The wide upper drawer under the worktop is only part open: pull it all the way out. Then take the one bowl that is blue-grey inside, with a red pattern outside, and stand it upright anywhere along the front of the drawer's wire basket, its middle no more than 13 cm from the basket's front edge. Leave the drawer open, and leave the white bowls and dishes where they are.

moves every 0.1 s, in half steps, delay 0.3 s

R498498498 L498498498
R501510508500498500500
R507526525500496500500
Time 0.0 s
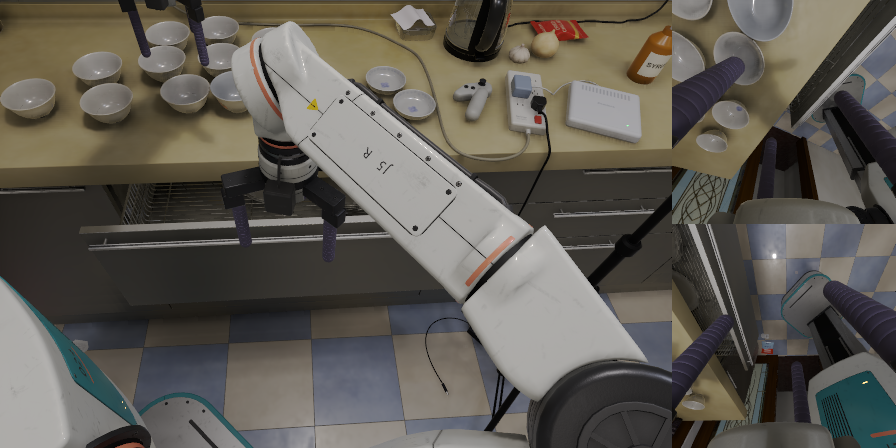C553 R493632343500600500576500435116e549576262 L435631448500600500576500435116e408536358

R511544545500494500500 L500498498
R512558561500492500500
R515566567502492500500
R515568569502492500500
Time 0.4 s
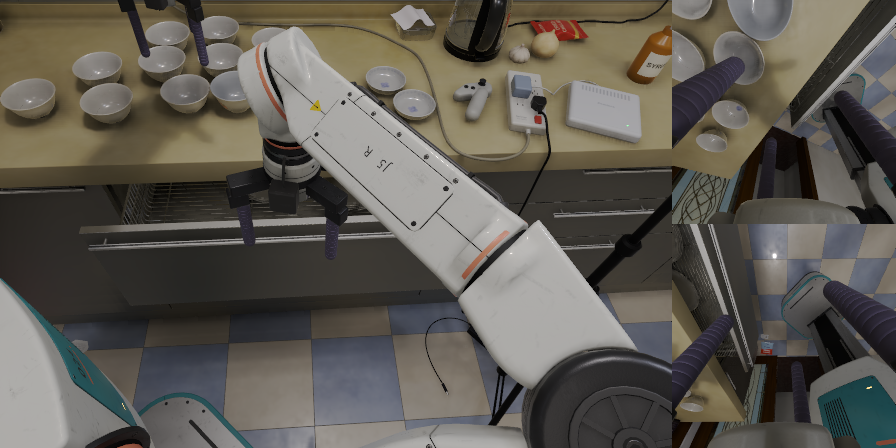C553 R494638348500600499577500437116e549578267 L435630448500600500576500435116e408536358

R515568569502490500500
R515570571502490500500
R518570573502490500500
R518568573502490500500
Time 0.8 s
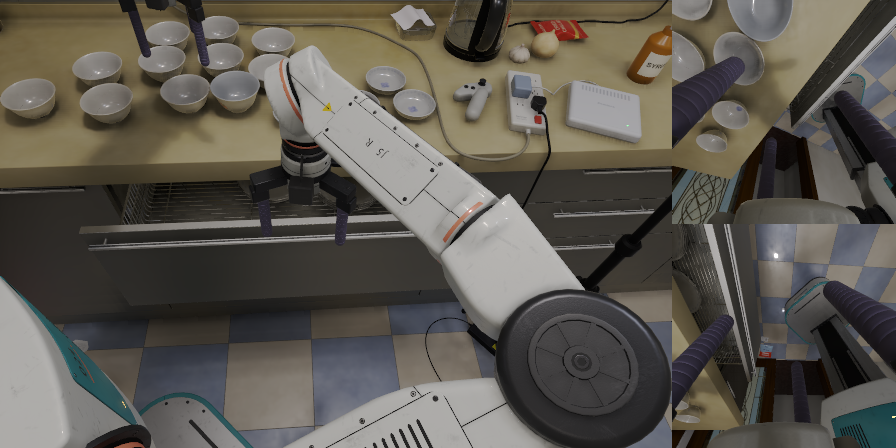C553 R498651362499600499581500441116e548582276 L435631448500600500576500435116e409536358

R517568571504490498500
R515570571504490498500
R515570571502492500500
R517570571502492500500e474556557
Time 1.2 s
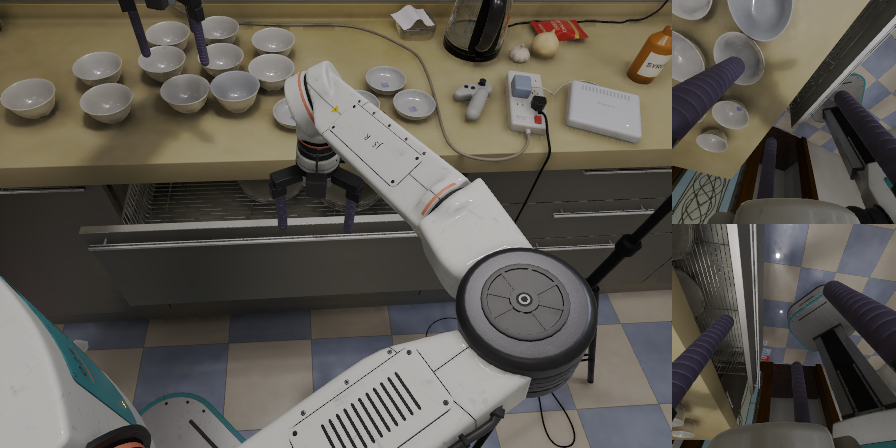C553 R502666378499600499585500448116e545590289 L435631448500600500576500435116e408536358

R517574565504492500500
R512580553504492500500
R508584535502494500500
R504586516
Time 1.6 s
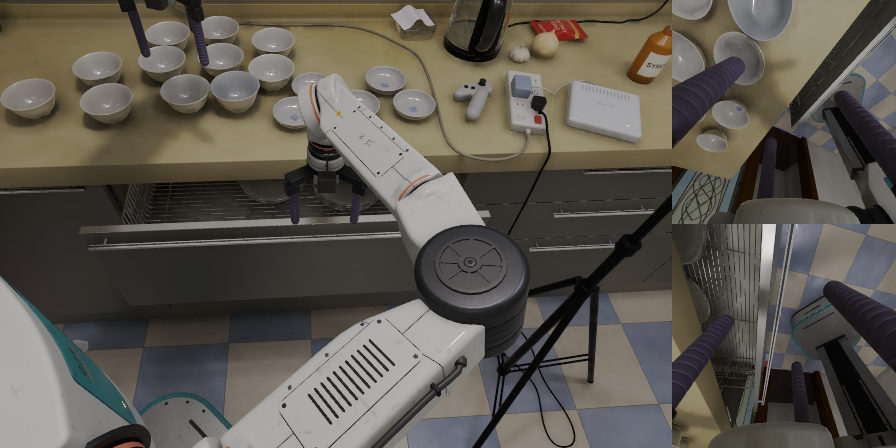C553 R505682394500600499589500454116e540599302 L435631449500600500576500435116e408536358

R502578504
R502560498504500500460
R500546498502500500460
R500538498502500500460
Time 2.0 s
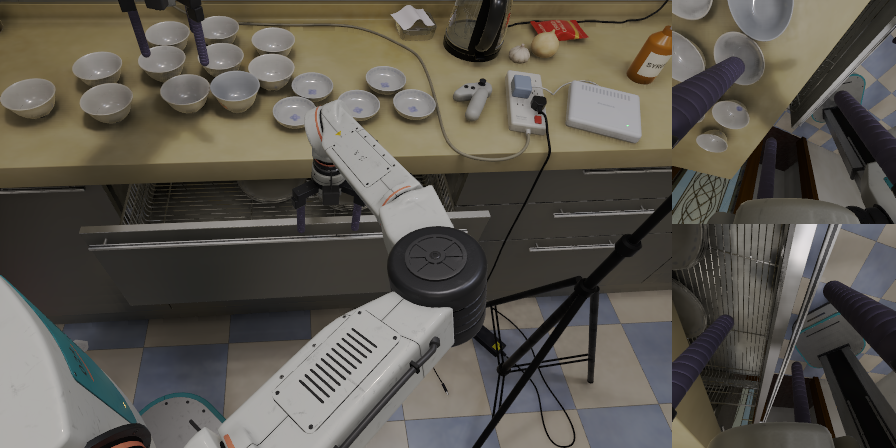C553 R507701400500600499590500456116e535611309 L435631449500600500576500435116e408536358

R500524498502500500460
R502508498502500500460
R500500498500500500460
R500498498500500500490
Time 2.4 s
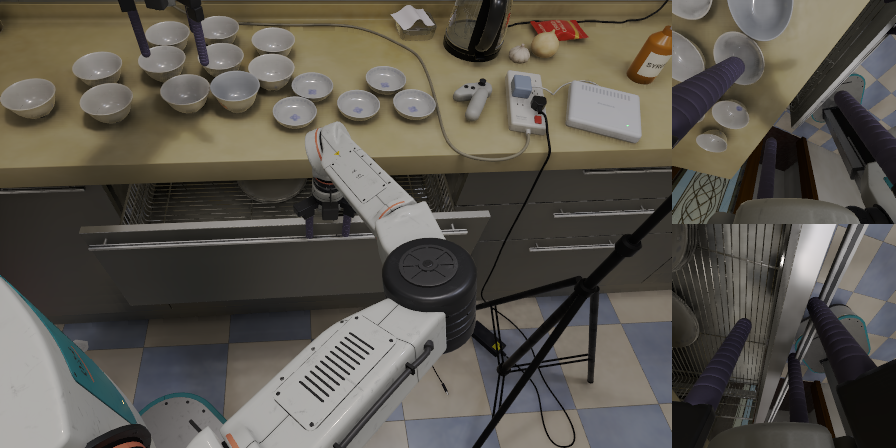C553 R507712400500600500590500457072e534618310 L435631449500600500576500435116e408536358

R500498498500500500490
R500498498500500500490
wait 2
R500498480
R502498460
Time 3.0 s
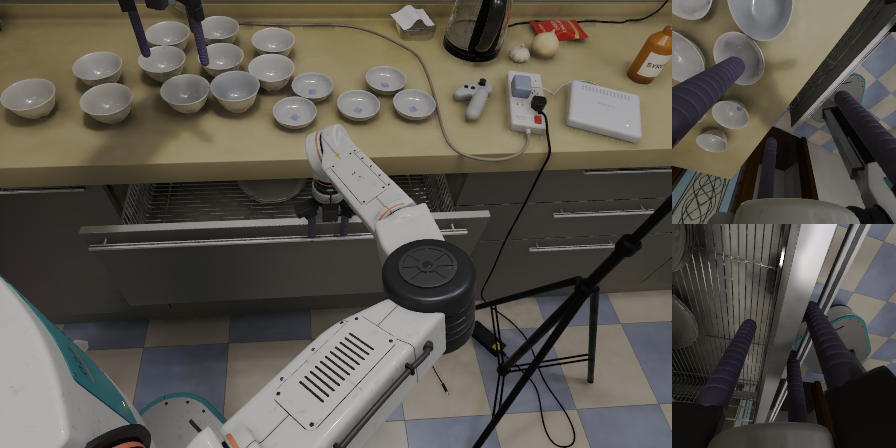C553 R507712400500600500590500456064e534618310 L435631449500600500576500435116e408536358

R503498433
R505498417
R506498401500500500500 L499496494
R507498395e549494427
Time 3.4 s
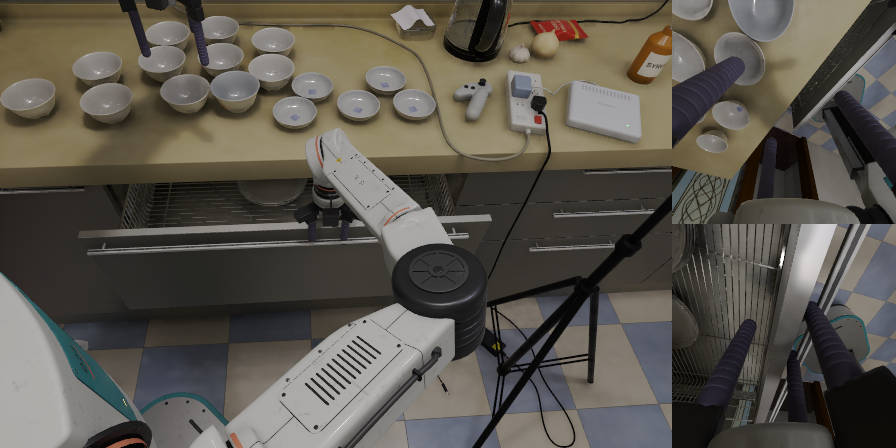C553 R507712394500600500590500456064e539617305 L435631449500600500576500435116e408536358

R507498391e548498419
R507498393 L500496496
R507498393
R507498397
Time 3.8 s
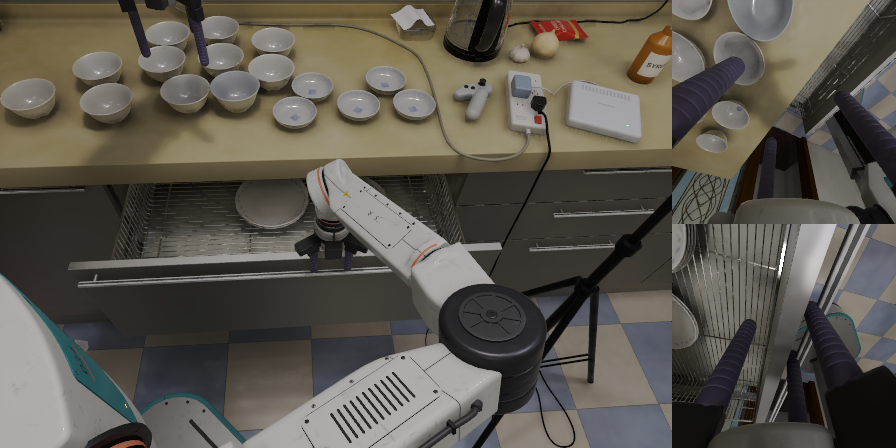C553 R509712375500600500590500456064e547615293 L435631449500600500576500435116e408536358

R506498405
R505498415
R505498431
R503498449
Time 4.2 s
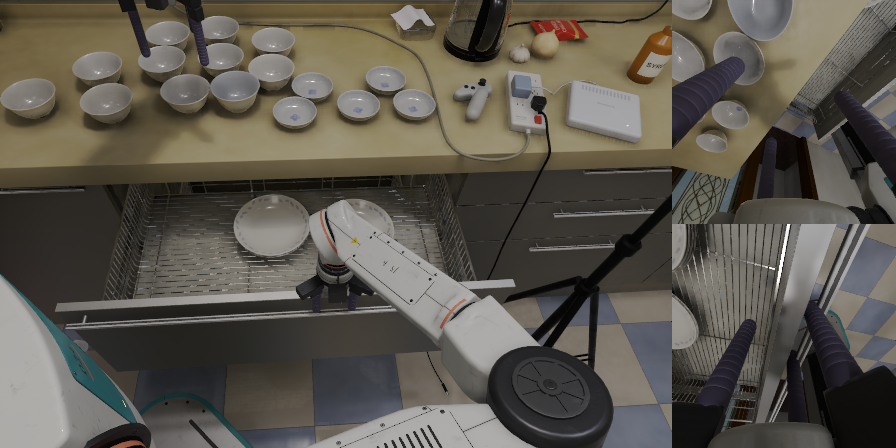C553 R510712353500600500590500456064e555613275 L435631449500600500576500435116e408535358

R502498464
R501498474
R500498484e504508481
hold
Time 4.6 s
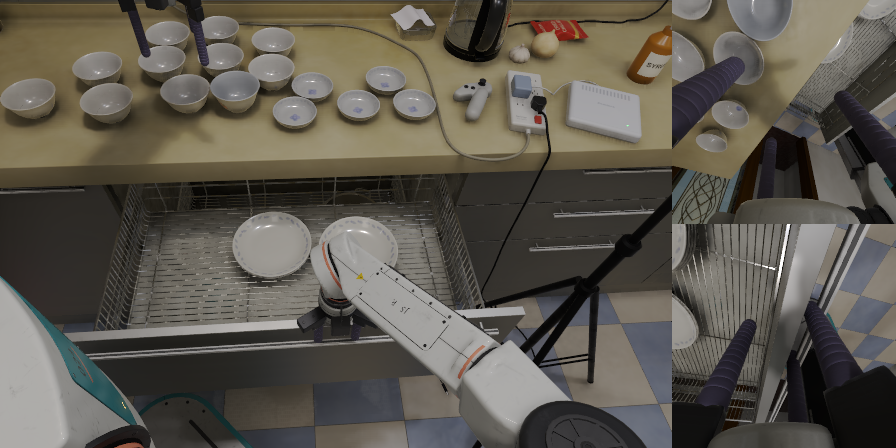C553 R511712339500600500590500456064e558612262 L435630448500600500576500435116e408536358

hold
L499496494
R499498488500500500540 L500500496502500500490
R499500492500500500540 L504512502506504497500
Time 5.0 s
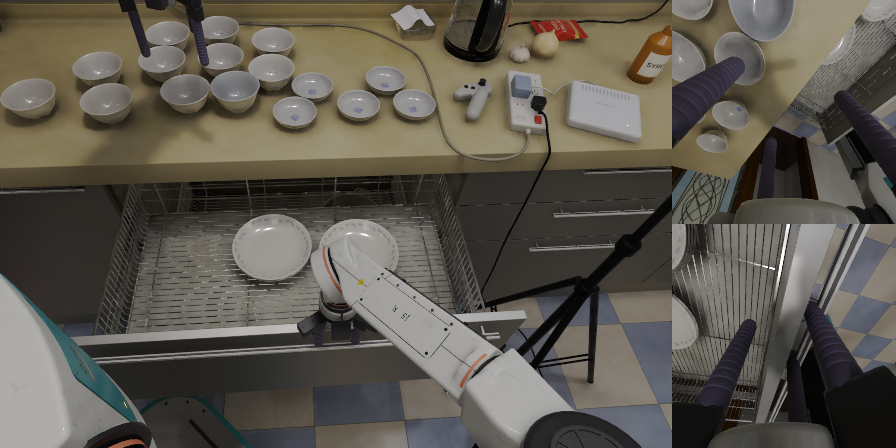C553 R511712338500600500590500456064e559612259 L435631449500600500576500435116e408536358

R499496494500500500540 L511528507512508497473
R500484502500500502527 L518548516517512494500
R500468504 L523564526523516492477
R501446506 L525574528527518491500
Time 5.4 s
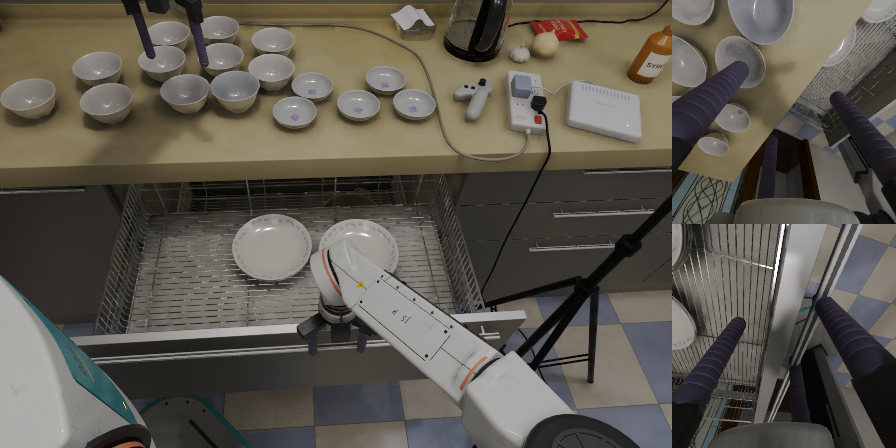C553 R511712336500600500590499456103e559612259 L436633449501600503574501433101e408536358

R499428506 L523574528529518491479
R510414501 L523568524527518491500
R528410497 L522558522523516492492
R556426494e499474456 L518544516519512494500
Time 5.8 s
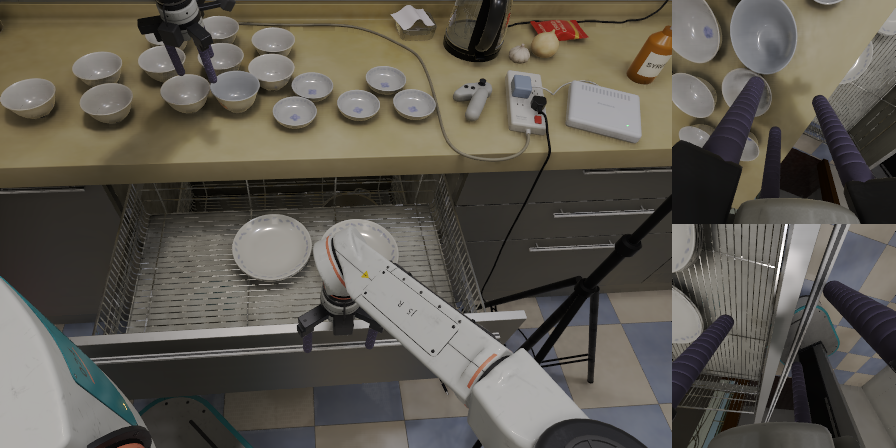C553 R512703338500600500590500456116e559609257 L441647455508598519566509425061e410537359

R579448490 L511530511514508495500
R593466486 L506514503508504497500
R597476486500500498500
R593482486
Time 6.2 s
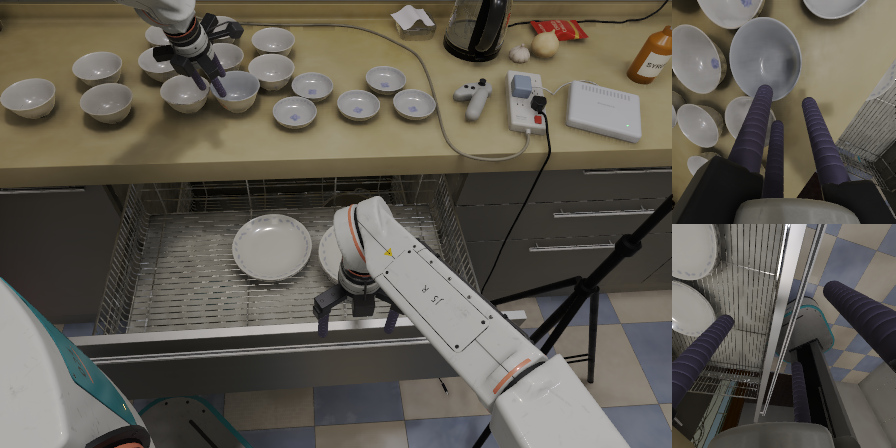C553 R521686337499600500590501456116e558601250 L445660459515593533558518421042e410540364

R585482487
R561486490
R538492494e498488498
R526492497e493464507
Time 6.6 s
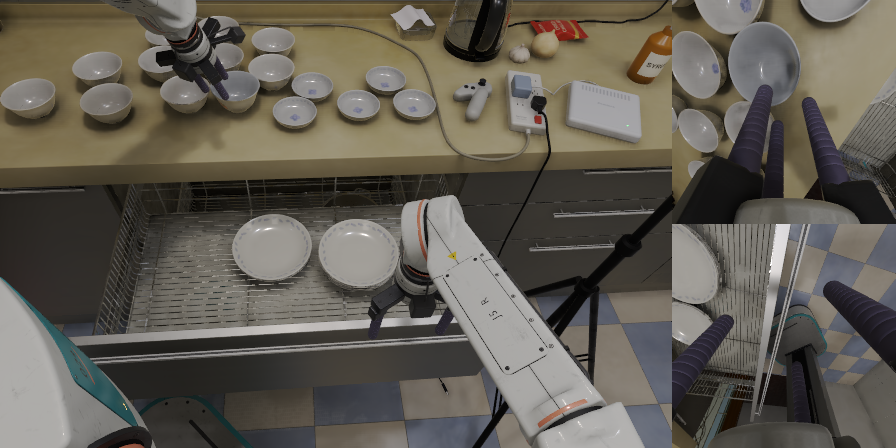C553 R542681334500600500590501456116e558599240 L446661460516592535558519421042e409540365

R516494498e493464509
Re497484506
hold
hold
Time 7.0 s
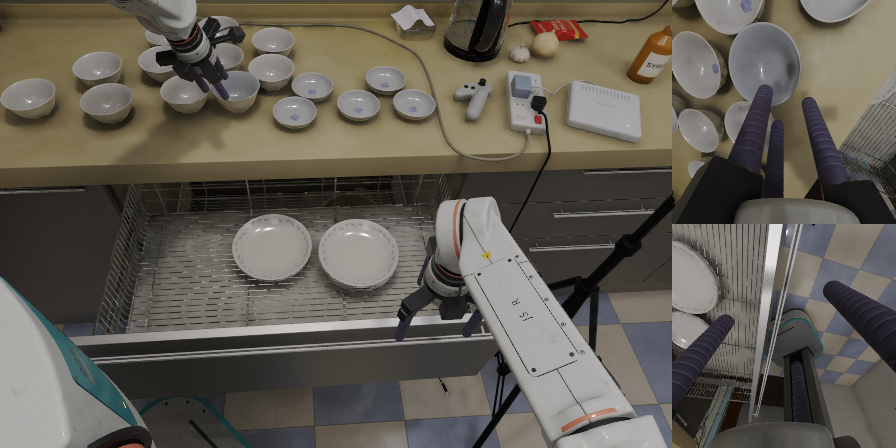C553 R551680333500600500590500456116e556593237 L446661460516592534558519421042e409540365

R498498498
hold
L496498500
R496496498 L494496499
hold
L498498498
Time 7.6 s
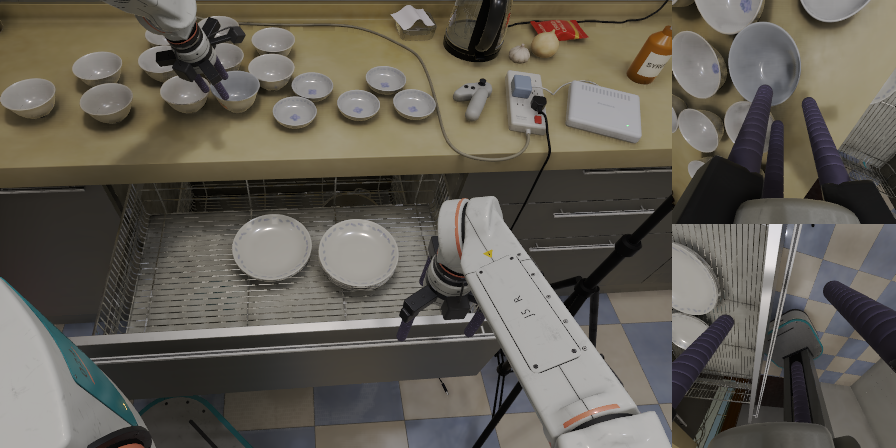C553 R551680333500600500590500456116e556593237 L446661460516592534558519421042e409540365

hold
hold
R498498498 L501514508
L504532516
L506544519
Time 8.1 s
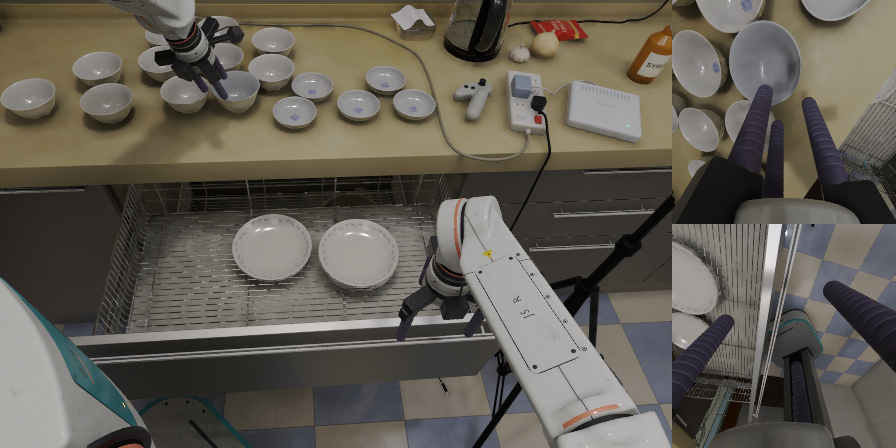C553 R550679333500600500590500456116e556593237 L446660460516592535558519421042e409540365

L506546519
L506540515
L503534510e515526527
L500526504e512520519
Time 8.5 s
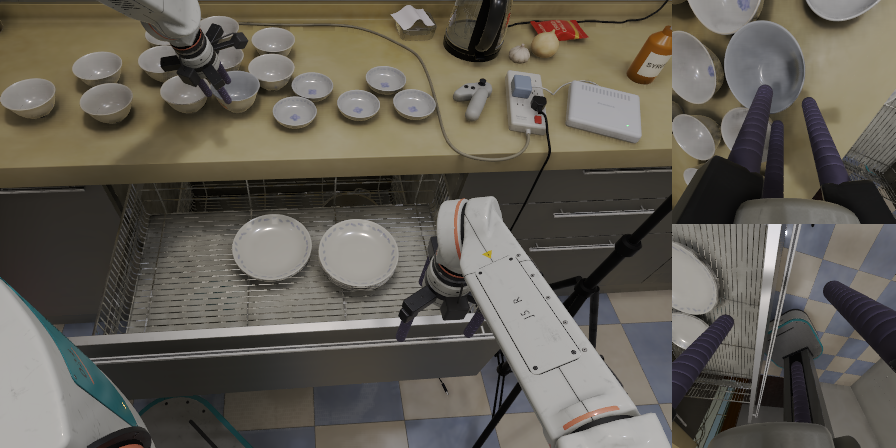C553 R550679333500600500590500456116e556593237 L447667463516593534558519421042e411543370

L498518500e508514515
L498510498e505510510
Le505506506
hold
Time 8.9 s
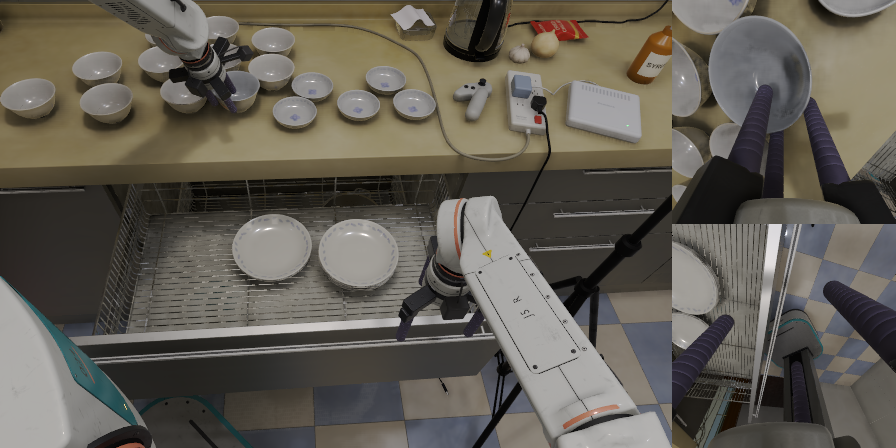C553 R550679333500600500590500456116e556593237 L448675465516593534558519421042e413548376

L498496498500500498460
L498498498500500500460
L498498500500500500460
L500498500500500500472
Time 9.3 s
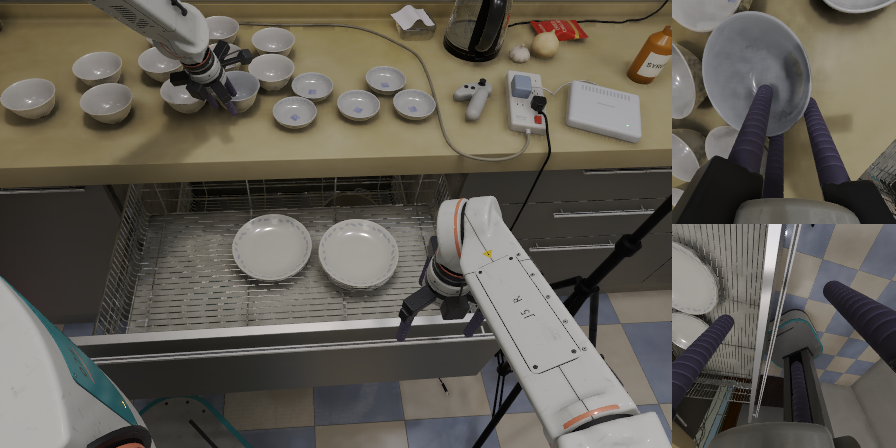C553 R550679333500600500590500456116e556593237 L448676465516592534558519421042e413549376

hold
hold
hold
hold
